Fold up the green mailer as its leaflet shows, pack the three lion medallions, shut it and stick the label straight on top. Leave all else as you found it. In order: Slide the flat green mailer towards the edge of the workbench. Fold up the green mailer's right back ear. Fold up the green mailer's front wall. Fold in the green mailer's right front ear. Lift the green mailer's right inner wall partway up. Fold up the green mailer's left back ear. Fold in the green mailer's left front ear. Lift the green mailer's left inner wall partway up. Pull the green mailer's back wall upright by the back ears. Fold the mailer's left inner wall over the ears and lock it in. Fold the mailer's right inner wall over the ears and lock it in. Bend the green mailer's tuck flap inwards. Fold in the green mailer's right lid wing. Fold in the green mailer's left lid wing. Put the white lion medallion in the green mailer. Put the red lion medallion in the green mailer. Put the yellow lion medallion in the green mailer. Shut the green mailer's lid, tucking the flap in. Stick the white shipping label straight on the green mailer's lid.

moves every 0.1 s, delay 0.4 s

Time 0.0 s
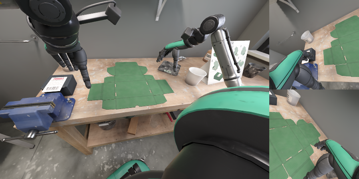C544 R546557359500600500442500581096t515488623i521606624m504606625r487607622l472604602e603564293 L460547312500600501558501418096t515512623i521394624m504394625r487393622l472396602e405512241 E465538

hold
R500497500 L500497499
R500490499e495497502 L501490499e502488497
R501481499e493491503 L501481499e504477494
R501474499501500500500e494483503 L501474498501500500500e505471492
R501474498e496481503 L500473498e504473493
R500475499e497480502 L500475500e504475494
R499479501e497481501 L499480501e504477496
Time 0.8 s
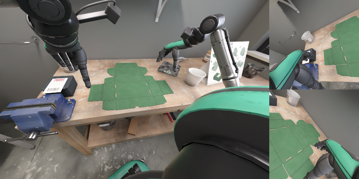C543 R545557360500600500442500581096t515488623i521606624m504606625r487607622l472604602e601567295 L460547313500600501558501418096t515512623i521394624m504394625r487393622l472396602e405513241 E465538

R499481501e497482500 L499482501e503478496
R499481500e497482500 L499481501e503477496
R500484500e496484499 L500483500e503479496
R500491500499500500500e495490498 L500490500499500500500e502484498
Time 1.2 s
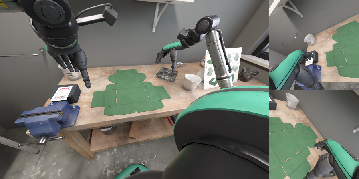C542 R543556363500600501442499581096t515488623i521606624m504606625r487607622l472604602e597568300 L457546316500600502558501418096t515512623i521394624m504394625r487393622l472396602e404510242 E465538

Re496498499
R499501501 L499502501
R499501501
L500498500
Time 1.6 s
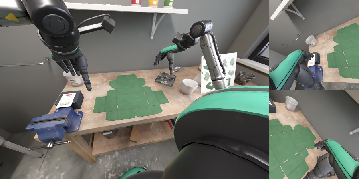C540 R541559366500600501442499581096t515488623i521606624m504606625r487607622l472604602e593571303 L455549319500600501558501418096t515512623i521394624m504394625r487393622l472396602e404512243 E465538

hold
B499499498
B496494489
B492487477
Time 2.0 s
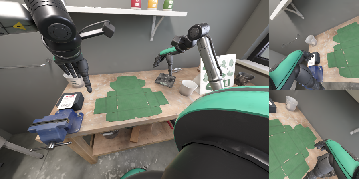C540 R540560366500600500442500581096t515488623i521606624m504606625r487607622l472604602e592572303 L455551319500600500558500418096t515512623i521394624m504394625r487393622l472396602e404512243 E465538

B488479465
B484473455
B480469447
B478467442
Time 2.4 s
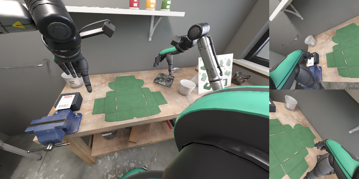C540 R540560366500600500442500581096t515488623i521606624m504606625r487607622l472604602e593572303 L455550319500600501558500418096t515512623i521394624m504394625r487393622l472396602e405512243 E465538

B477466439
B478467440
B479469444
B482472450
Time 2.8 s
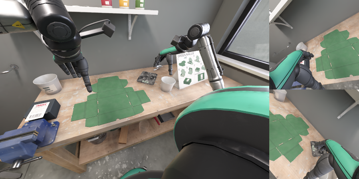C540 R540560366500600500442500581096t515488623i521606624m504606625r487607622l472604602e588572304 L455550319500600500558500418096t515512623i521394624m504394625r487393622l472396602e401512240 E465538

B485476458
B489482469
B494489481
hold
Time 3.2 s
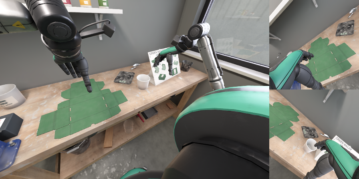C540 R540560366500600500442500581096t515488623i521606624m504606625r487607622l472604602e588572304 L455550319500600500558501418096t515512623i521394624m504394625r487393622l472396602e401512241 E465538

hold
hold
hold
hold
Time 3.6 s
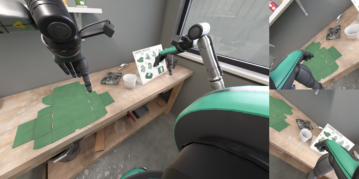C540 R540560366499600500442499581096t515488623i521606624m504606625r487607622l472604602e590572303 L455550319499600501558501418096t515512623i521394624m504394625r487393622l472396602e402512243 E465538

hold
E512502
E538506
E572510
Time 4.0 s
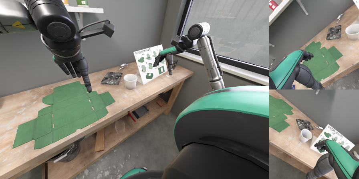C540 R540560366500600500442500581096t515488623i521606624m504606625r487607622l472604602e593572303 L455550319500600501558500418096t515512623i521394624m504394625r487393622l472396602e404512243 E465538

E598514
E609515
E599514
E570510
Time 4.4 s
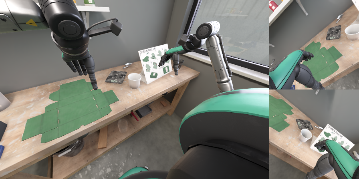C541 R552560363500600500449500586096t515488623i521606624m504606625r487607622l472604602e598572295 L463550323500600501551501414096t515512623i521394624m504394625r487393622l472396602e405511251 E470539

hold
hold
hold
hold
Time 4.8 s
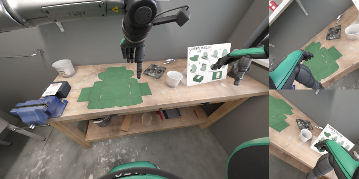C545 R604558328500600500490500600096t515488623i521606624m504606625r487607622l472604602e617570247 L507548330500600501509501400096t515512623i521394624m504394625r487393622l472396602e424510289 E495542

hold
hold
hold
L500500500
L502502499498500498500
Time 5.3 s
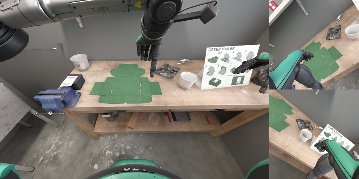C546 R613558319500600500499500600096t515488623i521606624m504606625r487607622l472604602e619570237 L516548329500600501501501400096t515512623i521394624m504394625r487393622l472396602e430510296 E500543

L506505498496500495500
L510508496493501492500e497505501
L514510494490501489500e495506501
L517510492488500485500e496509502
L521510491485499482500e495513503
L525509489482498479500e494515503
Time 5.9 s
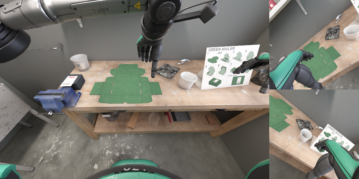C546 R613558319500600500499500600096t515488623i521606624m504606625r487607622l472604602e619570237 L517549329504600498500498400096t515512623i521394624m504394625r487393622l472396602e430511296 E500543

L528505488479496475500e492515502
L529500490477494472500e490519502
L530493493474492469500e490522502
L529486498472489467500e490522501
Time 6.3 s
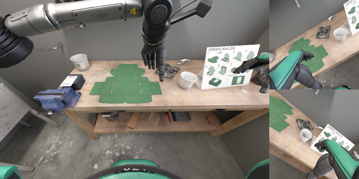C546 R613558319500600500499500600096t515488623i521606624m504606625r487607622l472604602e619570237 L524553325521596483498483402096t515512623i521394624m504394625r487393622l472396602e428515297 E500543

L525479506469486465500e489524500
L519472517467482463500e489525499
L511471530465479463500e489527498
L500471545464476462500e489528497
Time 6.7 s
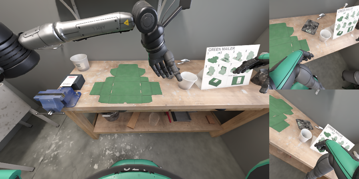C546 R613558319500600500499500600096t515488623i521606624m504606625r487607622l472604602e619570237 L538553320556571457492454412096t515512623i521394624m504394625r487393622l472396602e425522298 E500543

L487476559462472462500e487527495
L472486571461469463500e488528494
L457499580461466464500e488529492
L441517583460463465500
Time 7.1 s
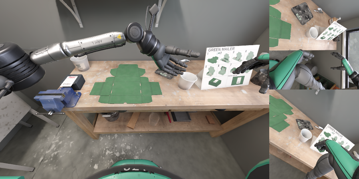C546 R613558319500600500499500600096t515488623i521606624m504606625r487607622l472604602e619570237 L550540326591500458473423442096t515512623i521394624m504394625r487393622l472396602e421533298 E500543

L427536581461461467500
L416554573462459470500e489525488
L407566562462458470500e490524488
L400564551461456464500e494521490
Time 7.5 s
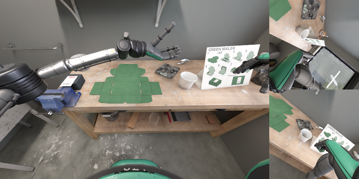C546 R613558319500600500499500600096t515488623i521606624m504606625r487607622l472604602e619570237 L538530358579441517447420471096t515512623i521394624m504394625r487393622l472396602e416545296 E500543

L399549541463456452500e498517493
L407534529468457444500e502512496
L419532515472458443500e504510498
L432536503476459446500e505509498
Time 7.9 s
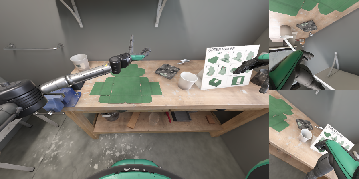C546 R613558319500600500499500600096t515488623i521606624m504606625r487607622l472604602e619570237 L501552392518447583428436475096t515512623i521394624m504394625r487393622l472396602e412556291 E500543

L444539493479461450500e504509498
L456539486482463454500e503509498
L467537481483465460500e503508498
L476533479485469465500e503507498
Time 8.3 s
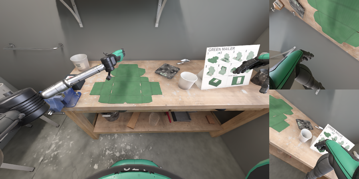C546 R613558319500600500499500600096t515488623i521606624m504606625r487607622l472604602e619570237 L462570405449501586416474451096t515512623i521394624m504394625r487393622l472396602e412562288 E500543

L484527480487472470500e503505498
L489523481488476476500
L493518483489481481500
L496513487492485486500
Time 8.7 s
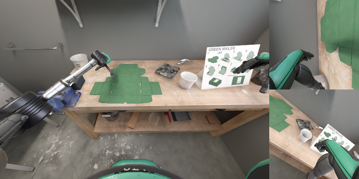C546 R613558319500600500499500600096t515488623i521606624m504606625r487607622l472604602e619570237 L439590400438567540450505414096t515512623i521394624m504394625r487393622l472396602e413565287 E500543

L497508491494489490500
L499504495496494494500
L500502498
L500500499
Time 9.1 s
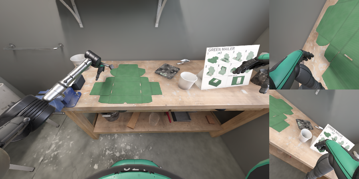C546 R613558319500600500499500600096t515488623i521606624m504606625r487607622l472604602e619570237 L433604389467594501492498400096t515512623i521394624m504394625r487393622l472396602e414568286 E500543

hold
hold
hold
hold
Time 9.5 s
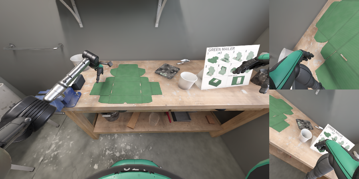C546 R613558319500600500499500600096t515488623i521606624m504606625r487607622l472604602e619570237 L433607386477597492502492400096t515512623i521394624m504394625r487393622l472396602e414569286 E500543

L499499500
hold
L499499501
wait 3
R486509513
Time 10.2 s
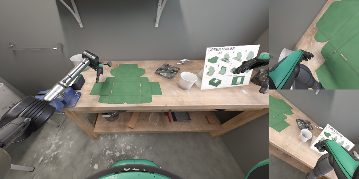C546 R613558319500600500499500600096t515488623i521606624m504606625r487607622l472604602e619570237 L433606386477597492502492400096t515512623i521394624m504394625r487393622l472396602e414569286 E500543

R471519526499500500500
R465523531
R466523531499500500500
R466523531
R466522530500500500500
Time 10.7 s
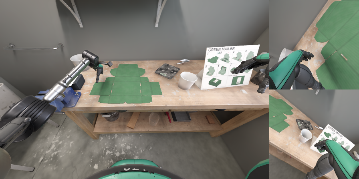C546 R612558319500600500499500600096t515488623i521606624m504606625r487607622l472604602e619570237 L433606386477597492502492400096t515512623i521394624m504394625r487393622l472396602e414569286 E500543

R466522530500500500500e491504528
R465523531499500501500
R465523532
R465522531500501500500
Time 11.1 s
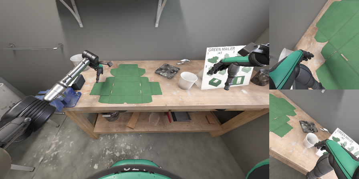C546 R596570334500600497498503600096t515488623i521606624m504606625r487607622l472604602e620565243 L433606386477597492502492400096t515512623i521394624m504394625r487393622l472396602e414569286 E500543

R465523530
R465523530500500500500
R465523531499500500500 L500500499
R465523531
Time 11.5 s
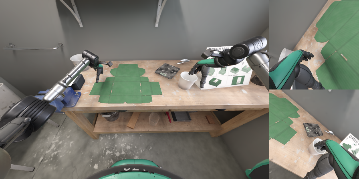C546 R581579347500600495498505600096t515488623i521606624m504606625r487607622l472604602e614568256 L433606386477597492502492400096t515512623i521394624m504394625r487393622l472396602e414569286 E500543

R465523530500500500500
R465523530500500500500
R465523530499500500500
R465523530
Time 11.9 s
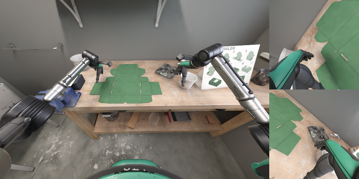C546 R566589360500600494499506600096t515488623i521606624m504606625r487607622l472604602e602573269 L433606386477597492502492400096t515512623i521394624m504394625r487393622l472396602e414569286 E500543

R466523530500500500500
R468521528500500500500
R479512518
hold
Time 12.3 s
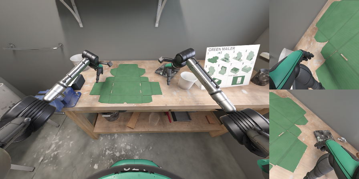C546 R551599373500600492499508600096t515488623i521606624m504606625r487607622l472604602e588575280 L433606386477597492502492400096t515512623i521394624m504394625r487393622l472396602e414569286 E500543

R500500500
hold
R500502500 L500502499
R498515499500501500500 L500516497
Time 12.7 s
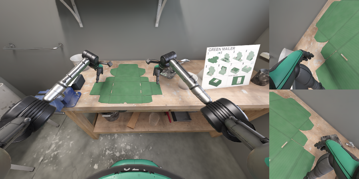C546 R539607384500600491499509600096t515488623i521606624m504606625r487607622l472604602e575573288 L433606386477597492502492400096t515512623i521394624m504394625r487393622l472396602e414569286 E500543

R497529497 L500530495
R498531497 L501532495
R500525498 L501527496
R500519497 L501520497
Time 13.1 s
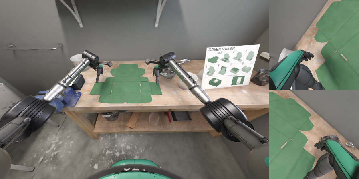C546 R539608385500600491499509600096t515488623i521606624m504606625r487607622l472604602e575573288 L433607386477597492502492400096t515512623i521394624m504394625r487393622l472396602e414569286 E500543

R500513497 L501514498
R501511497 L500508499
hold
hold
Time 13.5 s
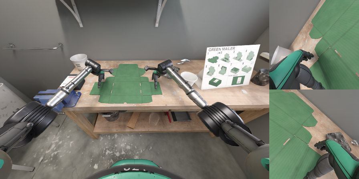C546 R538620383500600491500509600096t515488623i521606624m504606625r487607622l472604602e573577286 L433619384477597492502492400096t515512623i521394624m504394625r487393622l472396602e415573283 E500543

Rm501498502
R500508499
R500505497 L500503498
R500503496m501498502 L500502496i501501501m501501501
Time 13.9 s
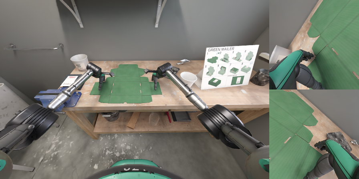C546 R538621384500600494500506600096t515488623i521606624m504608624r487607622l472604602e574579286 L433622384477597493502493400096t515512623i521393624m504393625r487393622l472396602e415575284 E500543

R500501495497500500500m501496502 L500501495
R500500492 L500501492i501502501m501503501
R505501482m501494502 L505502481m501504501
R511502471m500494501 L510503470498500500500
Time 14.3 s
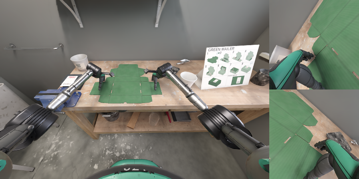C546 R538621384500600495500505600096t515488623i521606624m504608624r487607622l472604602e574579285 L433622384477597493502494400096t515512623i521393624m504393625r487393622l472396602e414575283 E500543

R514503466 L513503464
R515503465m499494501 L514503464i500502501m500504501
R515502466m499494501 L514503465
R515503466 L514503465m501504500
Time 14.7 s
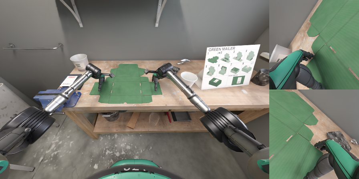C546 R538620379500600494500506600096t515488623i521606624m505609626r487607622l472604602e577581282 L434622379477597493502494400096t515512623i521394624m504392625r487393622l472396602e412577279 E500543

R515503466 L514503464m501505500
R515503466498500500500 L514503464i501503501
R514503467m499495501 L513503466
R513503470 L512503469
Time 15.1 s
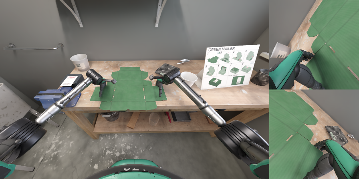C546 R544621365500600494500506600096t515488623i521606624m505607626r487607622l472604602e588585271 L440622365477597494502494400096t515512623i521394624m503393625r487393622l472396602e406581271 E500543

R510503475 L510503474m501502501
R508503481 L508503480i501504502m501501501
R505503489m499494500 L504503488
R502503495
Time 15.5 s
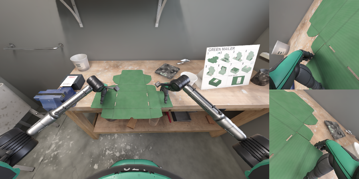C546 R550621351500600494499506600096t515488623i521606624m505607626r487607622l472604602e598586259 L446622350477597494502494400096t515512623i521393624m504395625r487393622l472396602e402584264 E500543

Li501503501
Lm502503501
R501501499t500502501i500497501m500496501r500497500l500498501 L500502498
R501493501t500508501i500492501m500498500r500492500l500494503 L501495500
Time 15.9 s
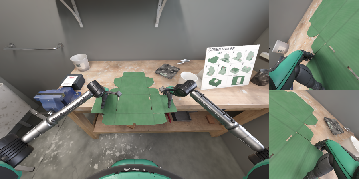C546 R553621343500600494499506600096t515488623i521606624m504606625r487607622l472604602e603585253 L449622342477597494502494400096t515512623i521394624m504393625r487393622l472396602e400585260 E500543

R500485503498499500500t500512501i500489501r500488500l500492504 L502487501
R500482507499496500500t500513501i500488500m500501500r500488500 L506483502500501499500i500499500m499499500
R500484510499494500500i500488500r500488500l501495502 L512486499502503497500i500496498m499498499
R500488513499491501500i500488500r500488500l501493503 L520491496504506496500i499495498m499498499
R499491515499489502500i500488500r500488500l500488503 L526495493506507495500
